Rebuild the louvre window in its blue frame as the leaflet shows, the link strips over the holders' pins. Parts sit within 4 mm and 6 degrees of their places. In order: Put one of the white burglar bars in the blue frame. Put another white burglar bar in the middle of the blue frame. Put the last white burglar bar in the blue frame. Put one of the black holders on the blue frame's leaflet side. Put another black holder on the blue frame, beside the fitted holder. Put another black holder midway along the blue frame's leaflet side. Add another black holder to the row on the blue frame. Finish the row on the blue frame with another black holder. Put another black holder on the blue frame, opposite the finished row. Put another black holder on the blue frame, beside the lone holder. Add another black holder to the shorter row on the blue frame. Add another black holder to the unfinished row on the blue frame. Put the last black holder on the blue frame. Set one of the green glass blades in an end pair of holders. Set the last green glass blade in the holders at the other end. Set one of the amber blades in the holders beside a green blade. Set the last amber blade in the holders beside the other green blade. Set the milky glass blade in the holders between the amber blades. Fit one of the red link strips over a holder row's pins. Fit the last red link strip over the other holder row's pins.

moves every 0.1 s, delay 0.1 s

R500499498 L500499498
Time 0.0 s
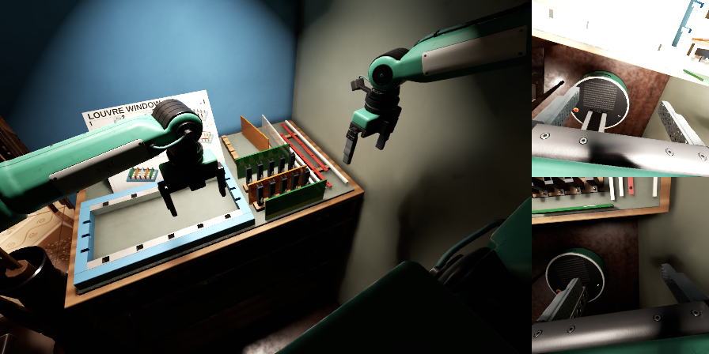C543 R565602381500600501586500551110e618505316 L461614350500600500586500550110e392563286 E469543

L500502496500501501500
L501511488499503503500
L501526474497507507500
L501541458495512511500
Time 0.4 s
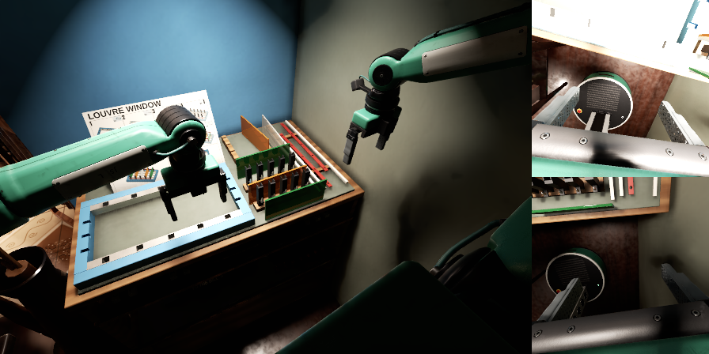C543 R565602381500600500586500551110e619505316 L462620344494600498589506545110e392565286 E469543

L500552442493516514500
L498558428492520516500
L494557418491523515500
L491551413490524514500
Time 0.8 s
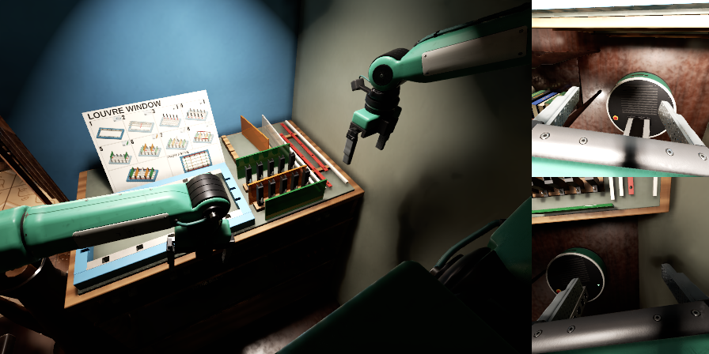C543 R565602381500600500586500551110e618505316 L460645315471595492594530516110e392573285 E469543

L488542413490523512500
L487531420490521509500
L488521433491517506500e500518495
L491512451493512504500
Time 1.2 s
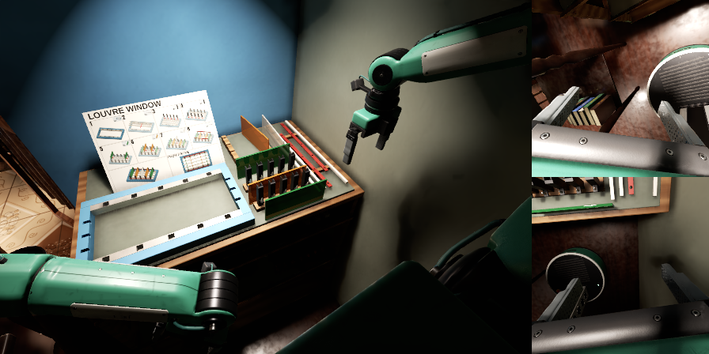C543 R565602382500600500586500551110e618505317 L455660281454589492588544481110e392581283 E469543

L494506471496507502500
hold
L500499497499500500500
L500499499
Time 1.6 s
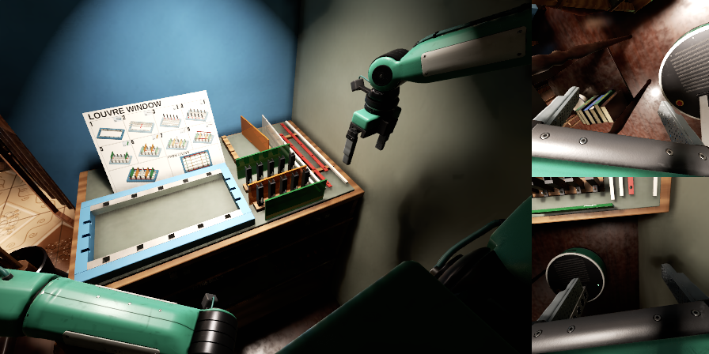C543 R565602382500600500586500551110e618505317 L454661274452587491586544474110e392583283 E469543

hold
hold
hold
L499499498
hold
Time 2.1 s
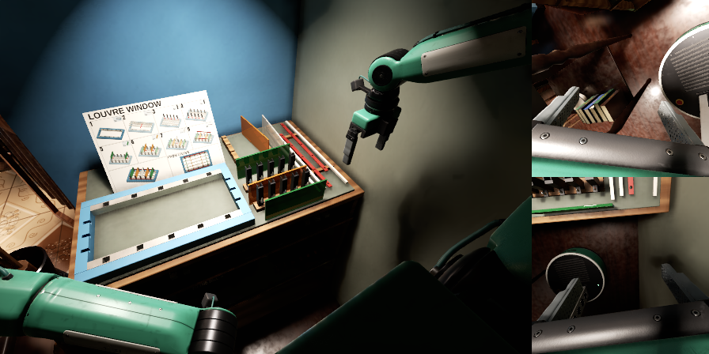C543 R565602382500600500586500551110e618505317 L454661274452587491586544474110e392583283 E469543

L500499498
hold
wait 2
B502499504
B509497515
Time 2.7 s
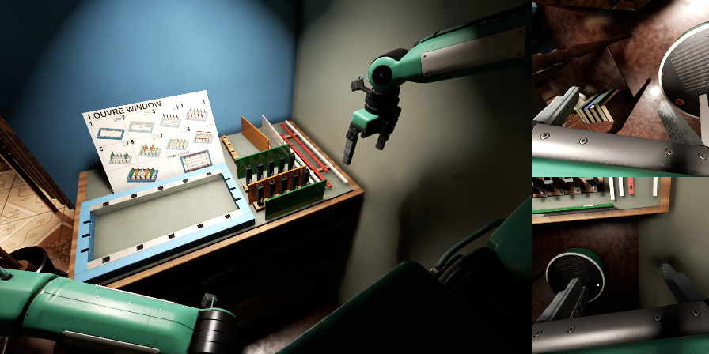C543 R565602382500600501586500551110e618505317 L454661274452587491586544474110e392583283 E469543

B518495531
R497500502 B527492545
B533490556
B538489564
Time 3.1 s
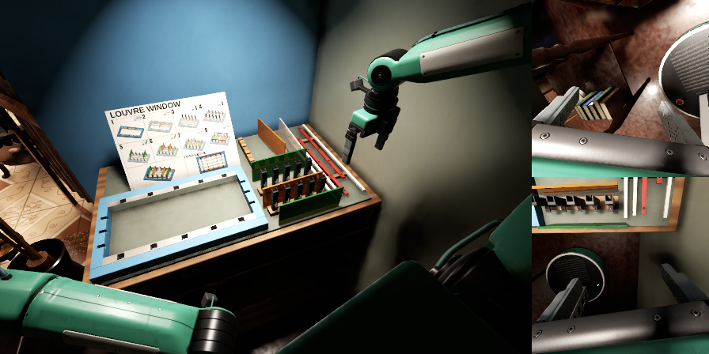C543 R565602382500600501586500551110e615505323 L453661274452587491586544474110e389583283 E469543

B540489568
B539489567
B536490561
B531492552
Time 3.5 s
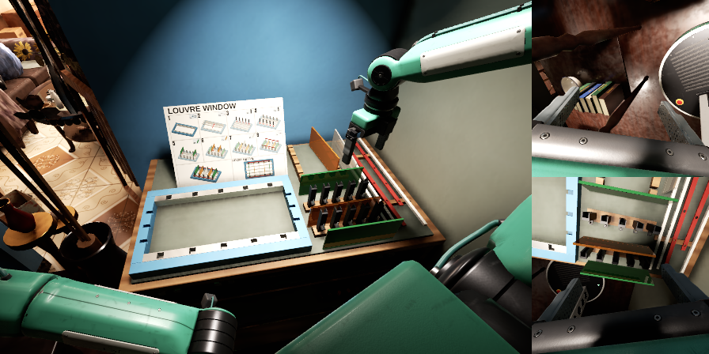C543 R565602381500600500586500551110e616505320 L454661273452588491586544474110e390583281 E469543

B523494540
B514496524
hold
hold
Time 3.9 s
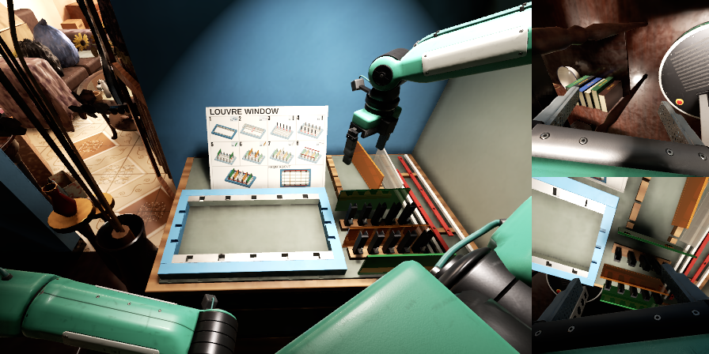C544 R566602381501600500586500551110e620504315 L454661272453588491586544474110e393583282 E469543

hold
hold
hold
hold
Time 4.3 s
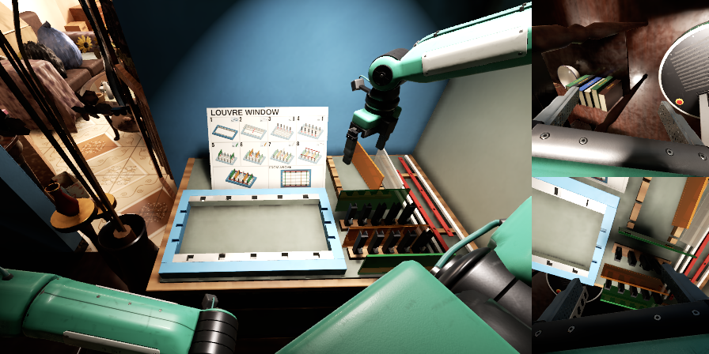C543 R565602382500600501586500551110e618505318 L454661274452587491586544474110e392583283 E469543

hold
hold
L500499498
hold
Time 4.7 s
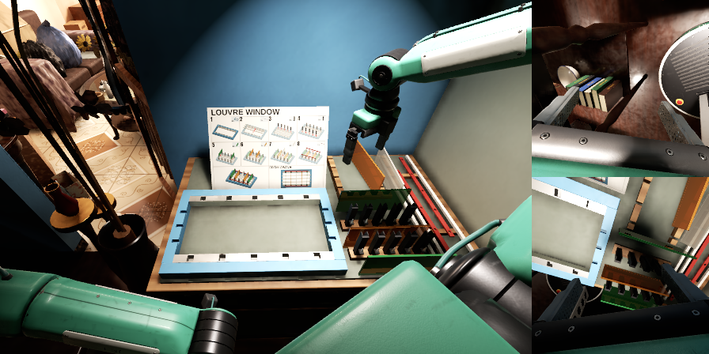C543 R565602382500600500586500551110e618505317 L454661273452587491586544474110e392583283 E469543

E502504
E511520
E522540
E529551
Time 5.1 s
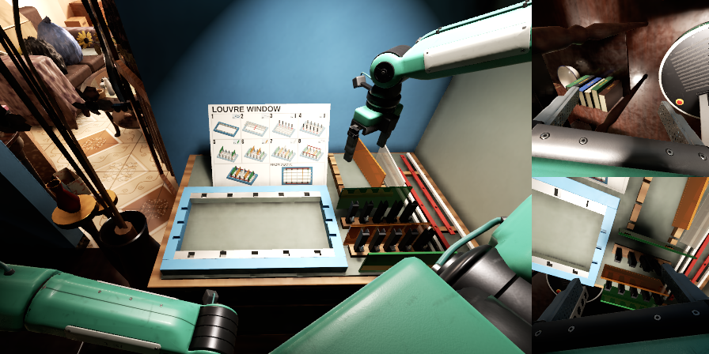C547 R571600380500600500588500547110e622503313 L455660276452587493585544471110e394582288 E472547

E524542
hold
hold
hold
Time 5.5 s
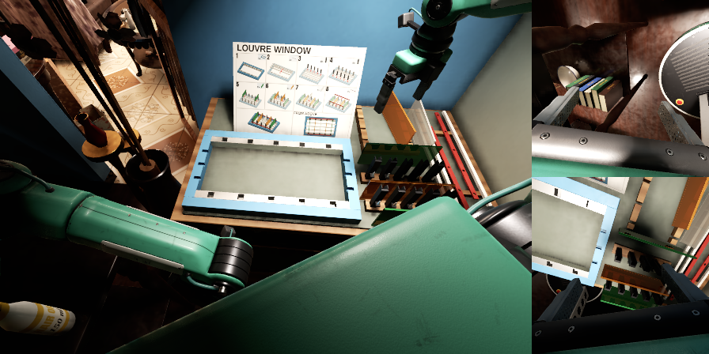C555 R583598376500600500592500540110e628501305 L459657282452587497582544464110e399579298 E476555

hold
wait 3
R499495498e499498502 L500496499e500496500
R500488498e499491502 L500489499e500489500
R500481498e500484502 L500482498e500483500
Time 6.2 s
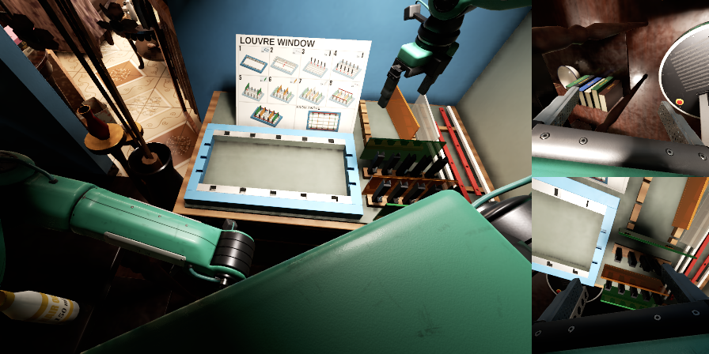C556 R583597376500600500592500540110e628500305 L459657282452587497582544464110e399578299 E476556

R499479498e500481503 L499480498e500480500
R499482498e499483504 L499483499e500482500
R500489499e499491503 L499490499e500489500
R500496499
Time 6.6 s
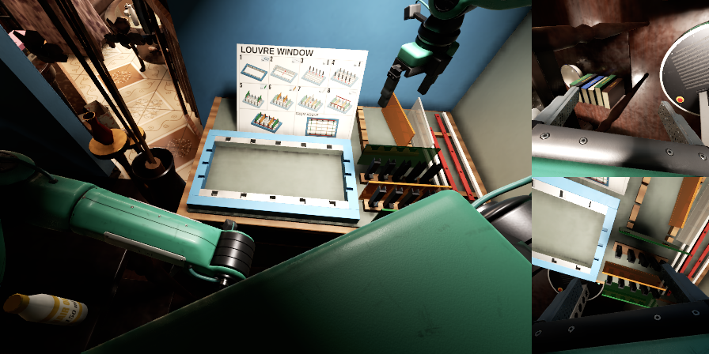C556 R583598376500600500592500540110e628501305 L459657282452587497582544464110e399579299 E476555

L500499499
hold
hold
hold
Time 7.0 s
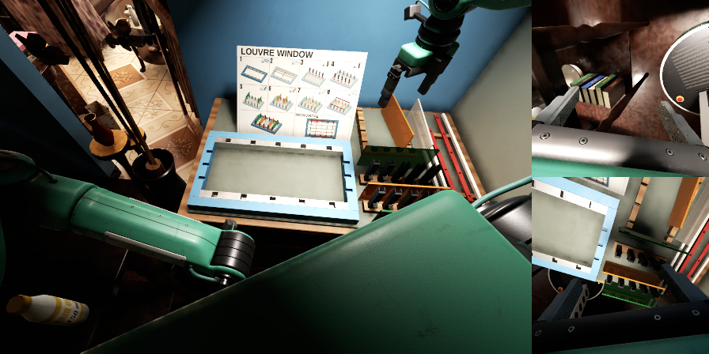C556 R583598376500600500592500540110e628501305 L459657282452587497582544464110e399579299 E476555

hold
R504499500501501500500
R510499502501503500500
R517498504501504500500
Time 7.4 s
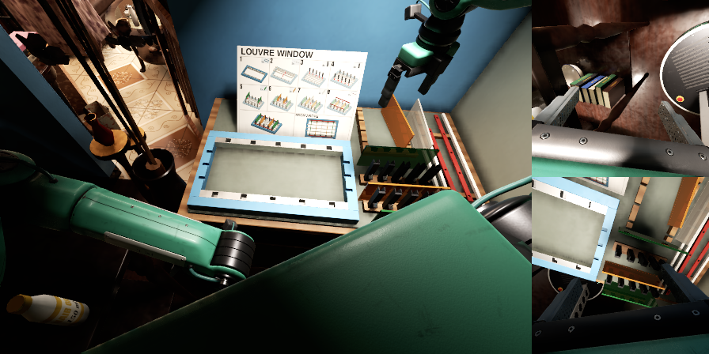C556 R585598376500600501592499539110e629501304 L460657282452587497582544464110e400579299 E476556

R524498505502506500500e512510492
R531500505503508501500e515514489
R536502505503509501500e516515488
R539504505502509501500e516518489
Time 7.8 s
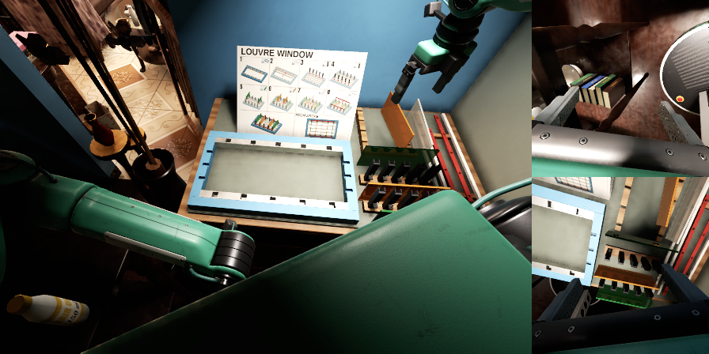C556 R596598379499600504596500529110e635506299 L460657282452587497582544464110e399579299 E476556

R542508504502510500500e517521489
R543512503502510500500e517524489
R543515501502510501500e516526490
R541519499501510501500e516530491
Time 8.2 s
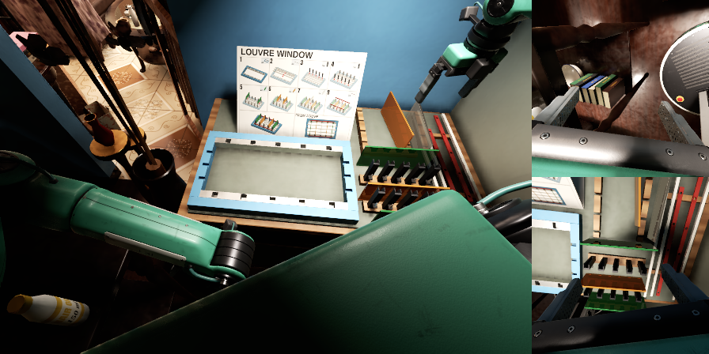C556 R615603381498600507599501515110e642516293 L459657282452587497582544464110e399579299 E476555

R538523498500510500500e514533495
R534527498499509500500e512533498
R530528499498507500500e510534500
R525528499498506500500e507532504
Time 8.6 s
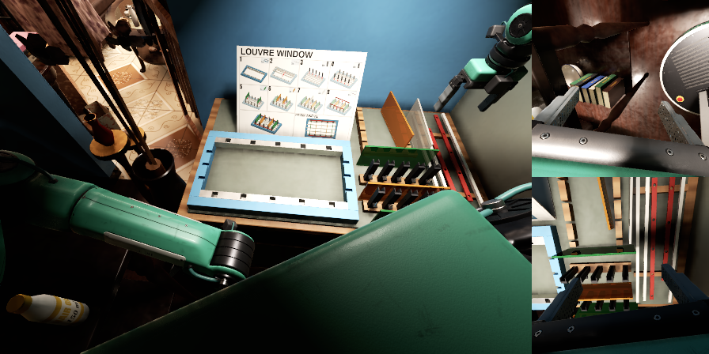C556 R633616381498600506600502499110e648529291 L459657282452588497582544464110e399579299 E476555

R520528499498506500500e505530505
R516527500498505499500e503526506
R512524500498503499500e501524509
R509521501498502499500e500522509
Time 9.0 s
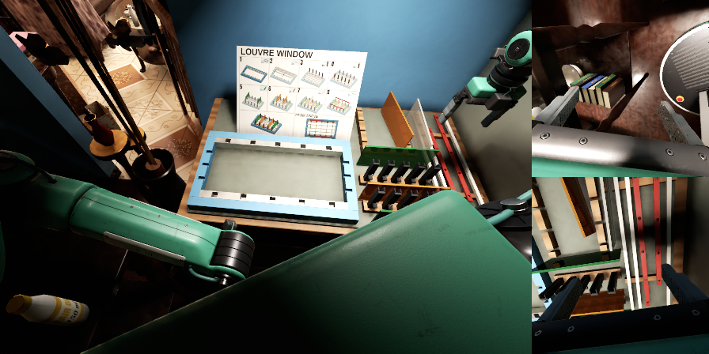C556 R640627381498600503600502492110e649540293 L459657282452587497582544464110e399579299 E476555

R507518502498502499500e499520510
R505515502e499517509
R503511501499501499500e498511507
R501507501e498508508
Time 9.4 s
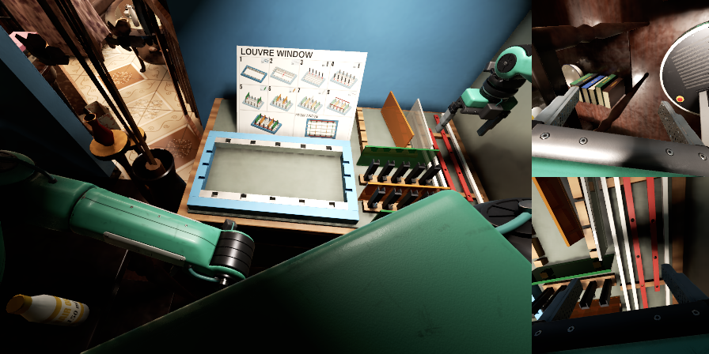C556 R643635383499600501599502490110e649547295 L459657282452587497582544464110e399579298 E476555

R501504499e499507505
R500500499500500499500
hold
hold
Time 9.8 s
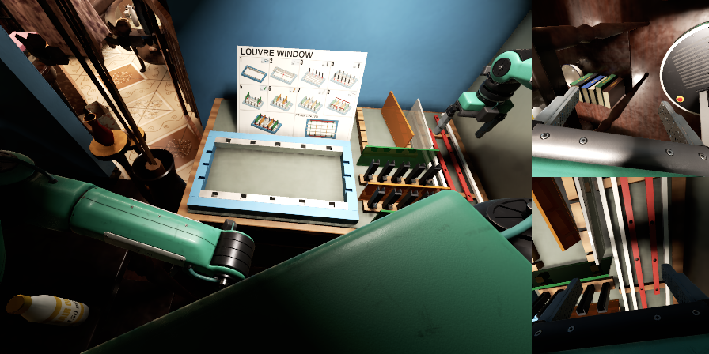C556 R644637383500600500599500489110e649548296 L459657282452587497582544464110e399579299 E476556

hold
hold
hold
R499497498
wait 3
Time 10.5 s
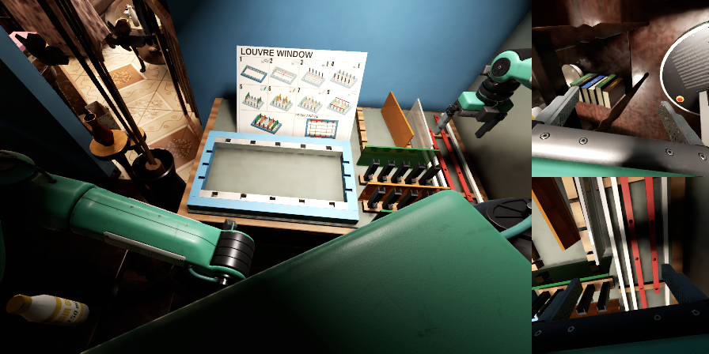C556 R644636383500600500599500489110e649548296 L459657282452587497582544464110e399579299 E476556

R502492498500500500460
R507486498500500500460
R518486498501500500460
R529490497501500500460
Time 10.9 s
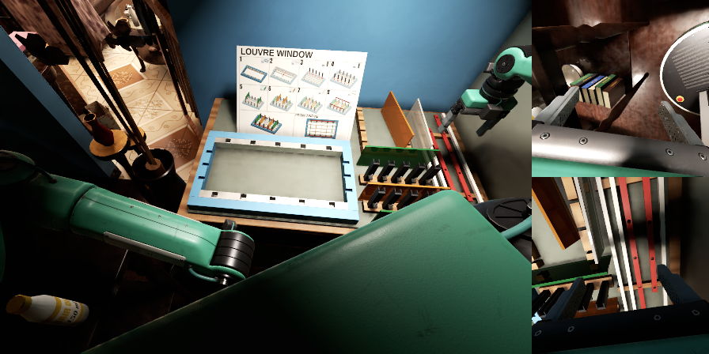C556 R648632383500600500599500490070e649546294 L459657282452587497582544464110e399579299 E476556

R537498497500500500460
R539508498500500500469
R535521498
R528532497
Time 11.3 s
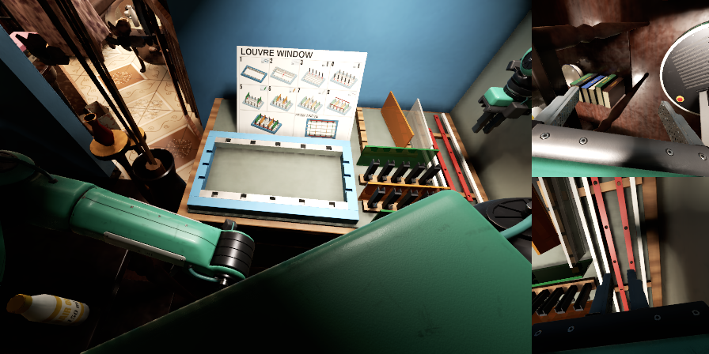C556 R662635382499600500599501490018e649548296 L459657282452587497582544464110e399579299 E476556

R519540498501500499500
R511544498
R505540498
R502532498
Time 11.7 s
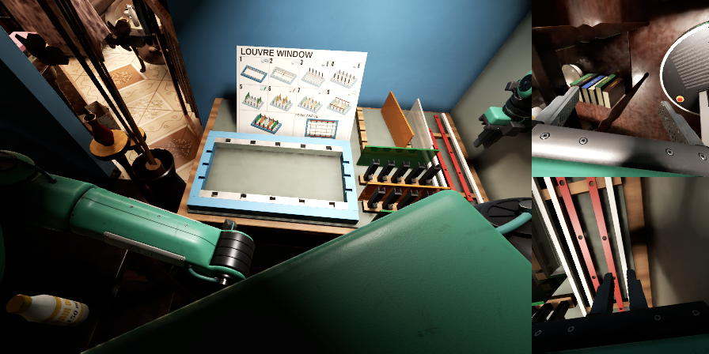C556 R670653382500600500599500490018e646555303 L459657282452587497582544464110e399579299 E476556

R501521498
R500513498
R499505499
hold
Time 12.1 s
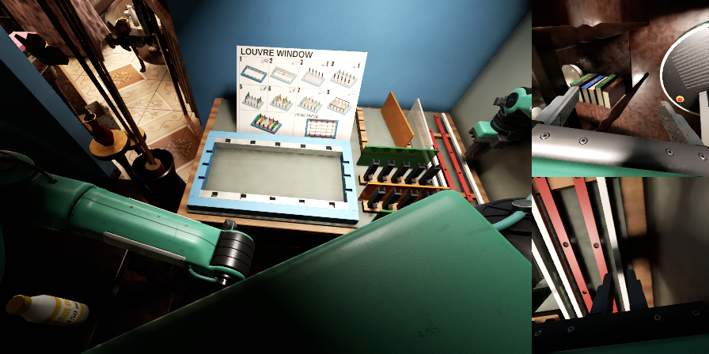C556 R671662382500600501599500490018e645559306 L459657282452587497582544464110e399579298 E476556

hold
R500505499
R500513500
R499518500
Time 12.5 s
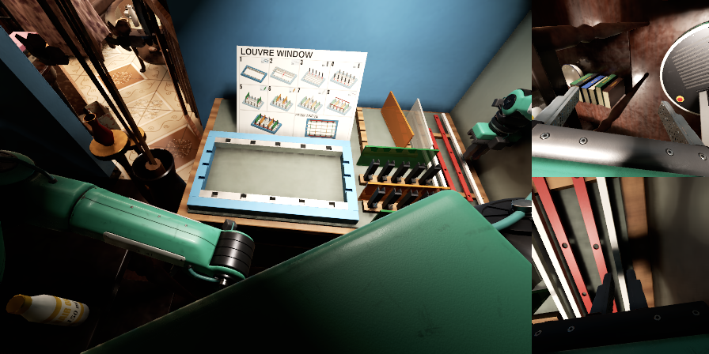C556 R671664382500600501599500490018e644560307 L459657282452587497582544464110e399579299 E476556

R499519500
R499516499
R499510498
R499504498
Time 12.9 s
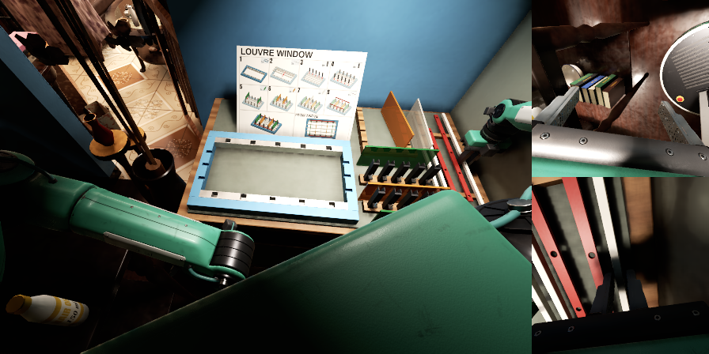C556 R671672382500600501599500490018e642565310 L459657282452587497582544464110e399579298 E476556

hold
hold
R500498499500500500482
hold
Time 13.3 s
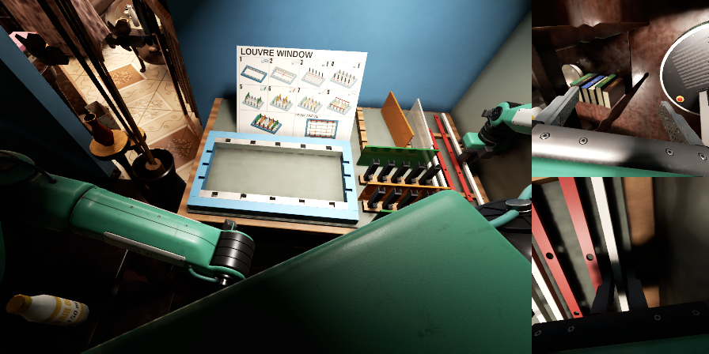C556 R671673382500600501599500490014e642565310 L459657282452587497582544464110e399579299 E476556

hold
hold
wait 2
R499490499
R499481499
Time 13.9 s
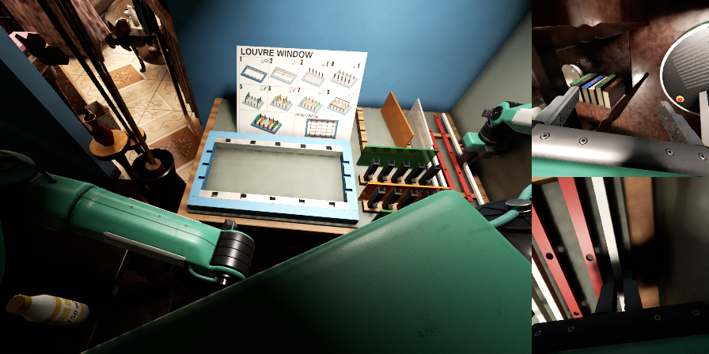C556 R670672382500600500599500490010e642565309 L459657282452587497582544464110e399579298 E476556

R500471498
R499465498
R499469499
R499480499500500500500
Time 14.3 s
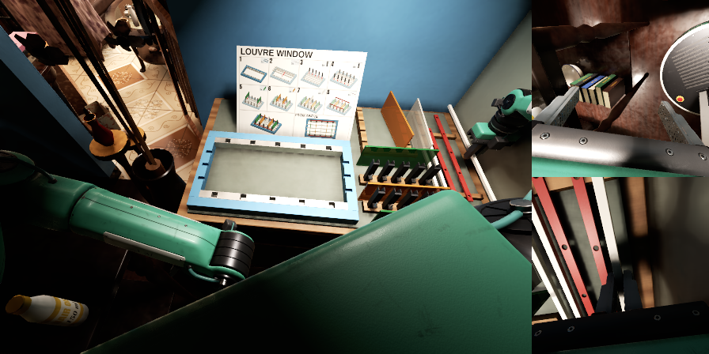C556 R671660382500600500599500490010e645558305 L459657282452587497582544464110e399579299 E476555

R499490499
R499495499
hold
hold
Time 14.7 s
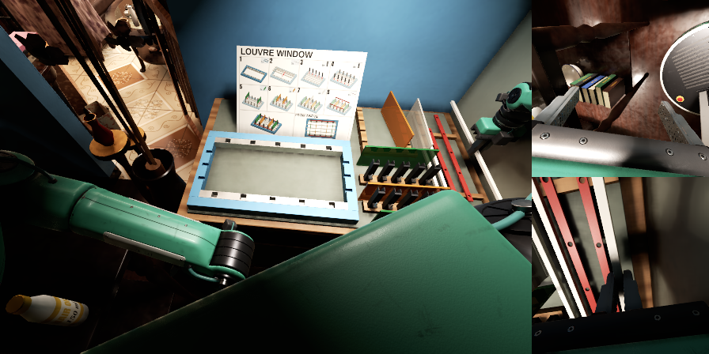C556 R671658382500600500599500490010e645557304 L459657282452587497582544464110e399579298 E476555

R499489498
R497479498500499500500
R491468496500497500500
R483462493501495500500
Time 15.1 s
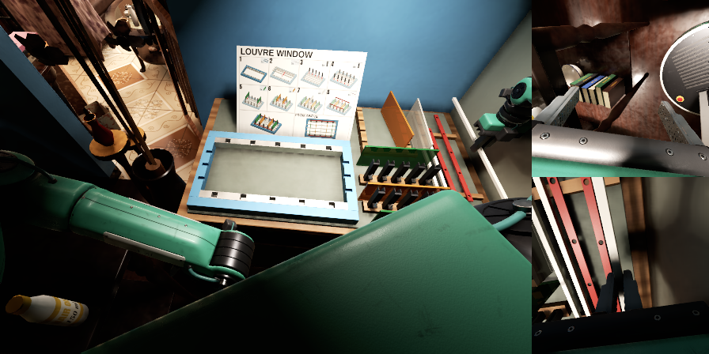C556 R668649381501600500600499493010e647553301 L459657282452587497582544464110e399579298 E476556

R470464489501492500500e509483478
R458471485501489500500e507483478
R449482483501486500500e505485482
R445492481501485500500
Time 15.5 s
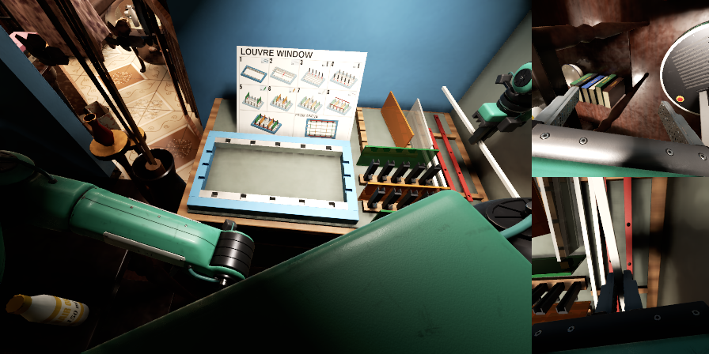C556 R652639377501600502600499508010e650544291 L459657282452587497582544464110e399579299 E476556

R442496481501484500500
R442498480501484500500
R441498482501484500500
R441498484501484500500
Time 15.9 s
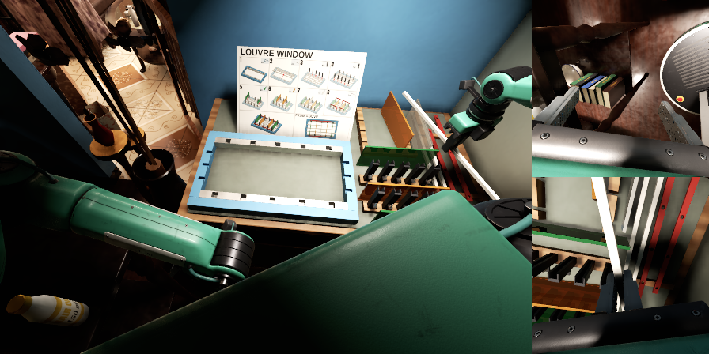C556 R627639369501600504595498532010e651541288 L459657282452587497582544464110e399579299 E476556

R440498487501484499500
R440498489501484499500
R440498491501483500500
R440498494502483500500
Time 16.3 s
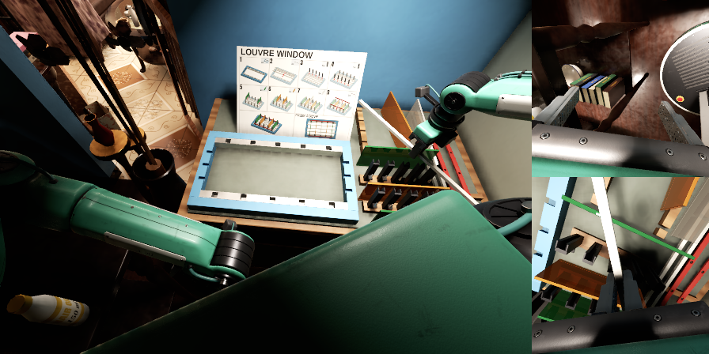C556 R601639365501600506583496555010e650545293 L459657282452587497582544464110e399579299 E476556

R440498498502484499500
R440497501501484499500
R440497505501483499500
R440498508502483499500
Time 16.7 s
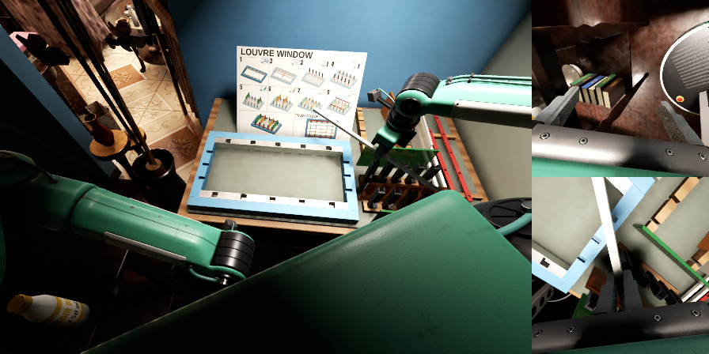C556 R575639366501600508567493574010e644557307 L459657282452587497582544464110e399579299 E476556

R441498511502484499500e471535542
R442497514502484499500e467531542
R442497516502484499500e462529542
R443498518502485499500e459526540
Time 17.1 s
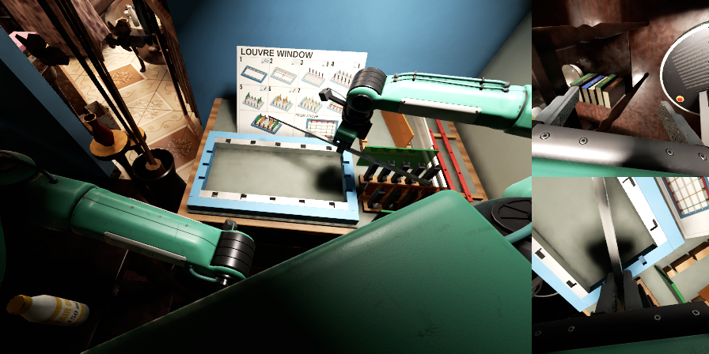C556 R549639372502599510545490588010e630571325 L459657282452587497582544464110e399579298 E476555

R444497519502485499500
R444499519502485499500
R446506517502485499500
R451515516502486498500
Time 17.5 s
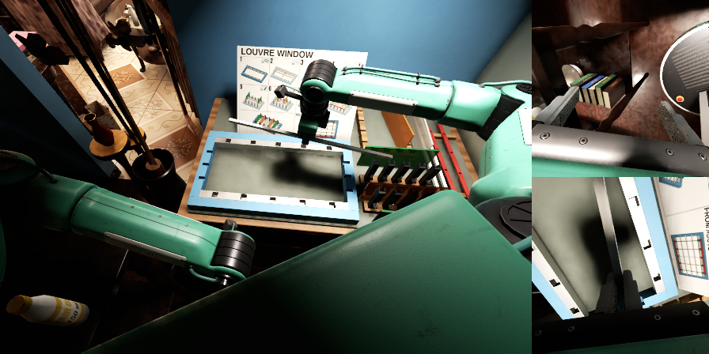C556 R525640381501599513523487596010e611581340 L460657282452587497582544464110e400579298 E476556

R461527513502490499500
R472537509501493500500
R484539504501496500500
R493535501501498500500
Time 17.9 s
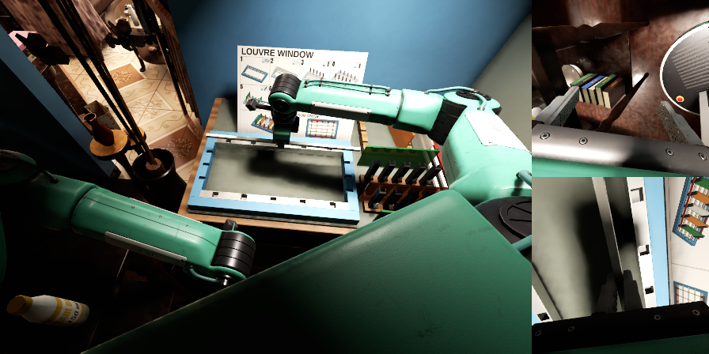C556 R512657386501599514510486598010e597589345 L460657282452587497582544464110e400579298 E476556

R498526499
R501516498
R501506498
hold
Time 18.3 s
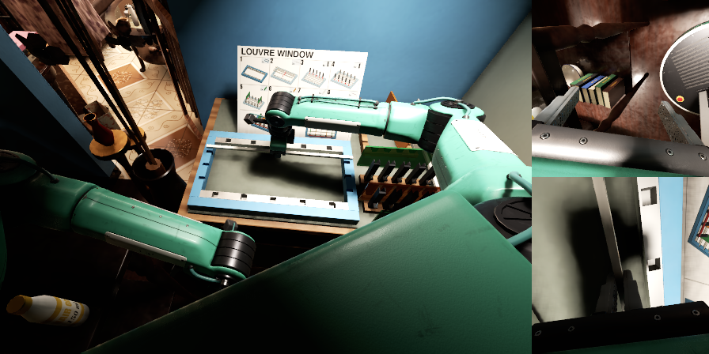C556 R511664386501599514510486598010e596593344 L460657282452587497582544464110e400579298 E476556

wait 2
R499500499
R499503499
R498504498
R498503498
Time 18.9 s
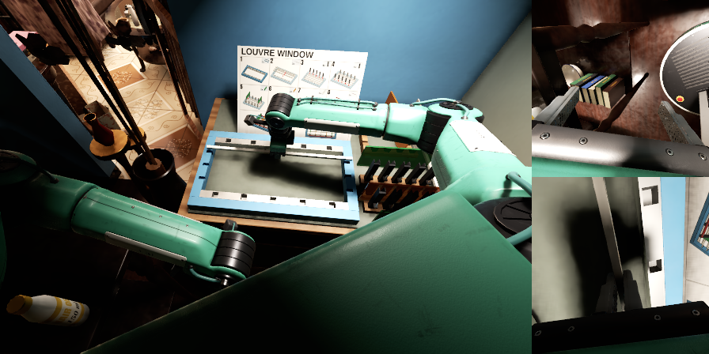C556 R511666387501599514510486598010e595594344 L460657282452587497582544464110e400579298 E476556

R499502499e495499503
R499503499
R499503499500500500500
R499503498
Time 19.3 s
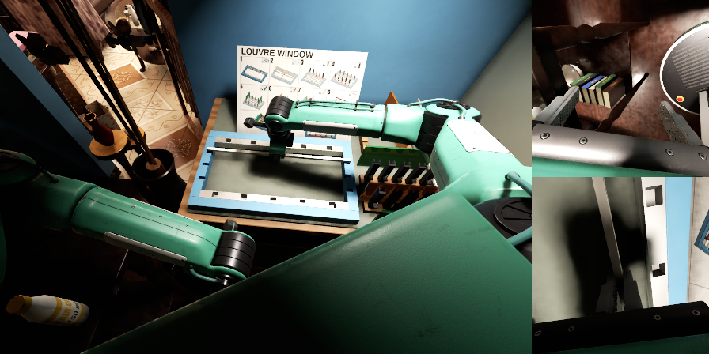C556 R511668387502599514510486598010e594594344 L460657282452587497582544464110e400579298 E476556

R498501499
R497501498
R497502497
R498501495499500500500
